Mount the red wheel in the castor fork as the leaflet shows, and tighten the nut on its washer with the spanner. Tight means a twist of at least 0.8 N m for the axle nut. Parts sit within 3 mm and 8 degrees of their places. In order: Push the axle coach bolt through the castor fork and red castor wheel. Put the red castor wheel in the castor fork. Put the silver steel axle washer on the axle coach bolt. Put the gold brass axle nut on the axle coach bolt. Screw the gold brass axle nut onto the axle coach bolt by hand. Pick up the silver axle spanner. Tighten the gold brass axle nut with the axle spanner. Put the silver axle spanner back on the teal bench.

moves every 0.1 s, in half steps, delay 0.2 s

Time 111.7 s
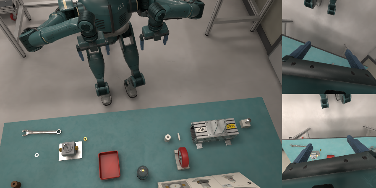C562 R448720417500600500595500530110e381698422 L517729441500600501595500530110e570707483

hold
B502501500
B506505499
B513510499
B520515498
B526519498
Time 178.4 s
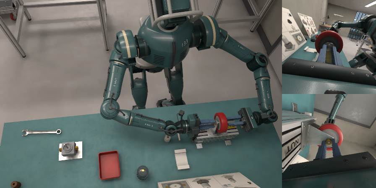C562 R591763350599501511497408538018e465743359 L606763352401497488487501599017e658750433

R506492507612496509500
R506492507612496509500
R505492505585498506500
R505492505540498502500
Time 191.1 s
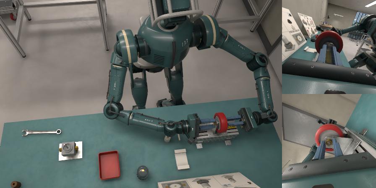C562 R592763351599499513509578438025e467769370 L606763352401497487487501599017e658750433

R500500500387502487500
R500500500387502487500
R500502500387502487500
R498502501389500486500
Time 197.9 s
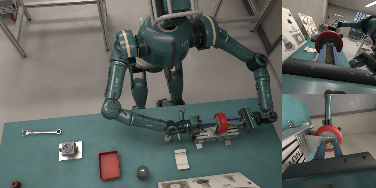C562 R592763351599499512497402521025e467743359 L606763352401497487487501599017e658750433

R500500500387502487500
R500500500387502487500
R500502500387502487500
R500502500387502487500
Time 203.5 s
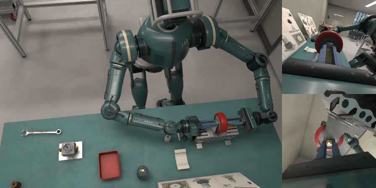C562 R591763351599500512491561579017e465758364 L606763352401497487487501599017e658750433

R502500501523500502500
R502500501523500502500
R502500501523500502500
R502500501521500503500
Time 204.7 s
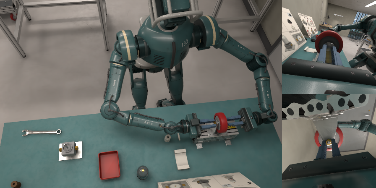C562 R591763351599500511489515598017e464754363 L606763352401497487487501599017e658750433

hold
hold
hold
hold
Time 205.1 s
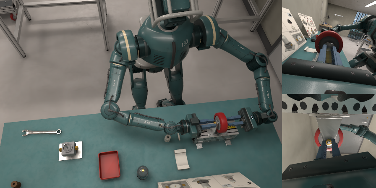C562 R591763351599500512489524596017e464755363 L606763352401497487487501599017e658750433

R500500500498500501512
hold
R500500500500500500500
hold
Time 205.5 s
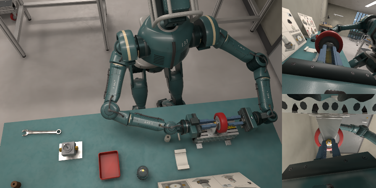C562 R591763351599500512489524596017e464755363 L606763352401497487487501599017e658750433

hold
hold
R500500500500500500486
hold
hold
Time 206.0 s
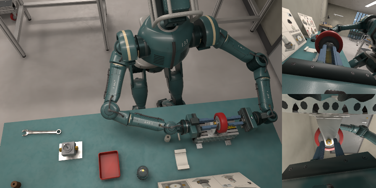C562 R591763351599500512489524596029e464755363 L606763352401497487487501599017e658750433

hold
R502500499506500500500
R502500499521500503497
R504500499536500505500
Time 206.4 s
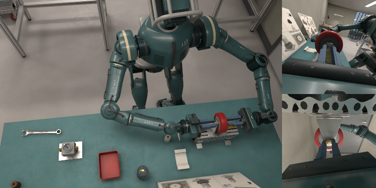C562 R591763351599500512489524596017e464755363 L606763352401497487487501599017e658750433

R502500501543498505500
R502500501545498505500
R500500500500500500500
hold
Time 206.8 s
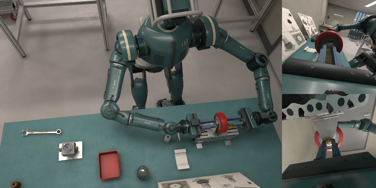C562 R591763351599500512488503599017e465753362 L606763352401498487487501599017e658750433

hold
hold
hold
R500500500500500500515 L504500501
R500500500500500500511 L519500503
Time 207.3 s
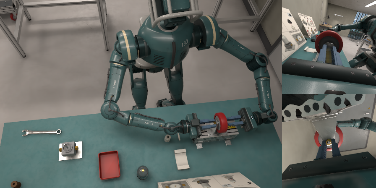C562 R591763351599500512488503599017e465753362 L606763352401497487487501599017e658750433

R498500499 L541500506
R481500497 L564496516
R460498498 L581490526
R435492503 L587488531
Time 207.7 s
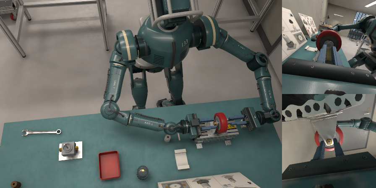C562 R591763351599500512488503599028e465753362 L612763353401497487487501599017e658750433

R416484510 L578488529
R401476516499500498500 L562492523
R394472522497498497506 L542494518
R390476521498498499500 L521496509
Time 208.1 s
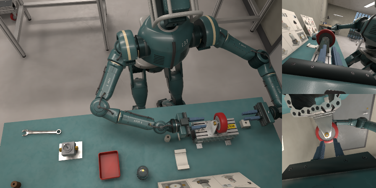C562 R576761352599500512488503599028e453751365 L629760359401498487487501599017e660748436

R389482519497498503500 L507498502
R388490515496498507500
R387500511497500511500
R387506509496500516500
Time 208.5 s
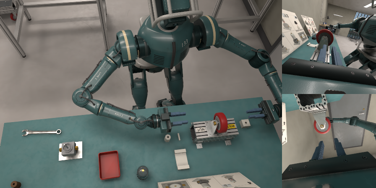C562 R553756356599501512488505599034e432745375 L633760361401498487487501599017e660747437

R386510508496500518500
R385514504495500520500
R385518502495500522500
R385520502496500524500
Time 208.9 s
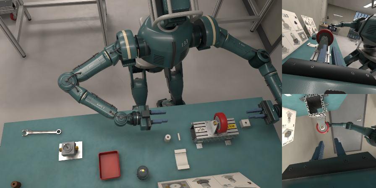C562 R529757357599512511488506599034e416735390 L633760361401497487487501599017e660747436

R384522500496500524500
R384524500495500526500
R384526498495500526500
R384526498495500526500
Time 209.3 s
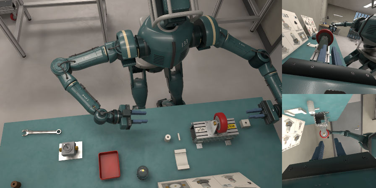C562 R505761357596528509488508599034e407729406 L633760361401497487487501599017e660747436

R384526498495500526500
R383528496495500526500
R383528496495502528500e491496537
R383528496495502528500
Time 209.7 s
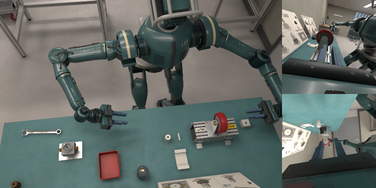C562 R481766357589545507487510599034e403726419 L633760361401497487487501599017e660747436

R381526496497502528500
R381528496497502528500
R381528496498502530500
R381528496498502530500
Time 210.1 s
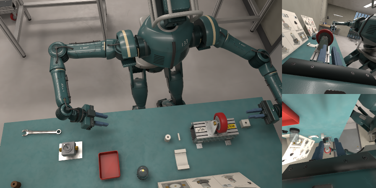C562 R457772356579562504486511598034e402725426 L633760361401497487487501599017e660747436

R381526496498502530500
R381526496499502529500e499504498
R381528496500504531500
R381528496500504531500
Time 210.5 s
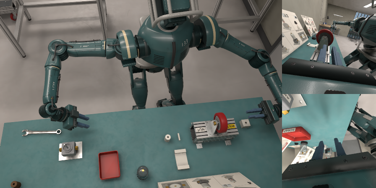C562 R432777356564577502485510598034e402723428 L633760361401497487487501599017e660747436

R381526496500506531500
R381528495502506532500
R381528495502508532500
R381528495503508534500
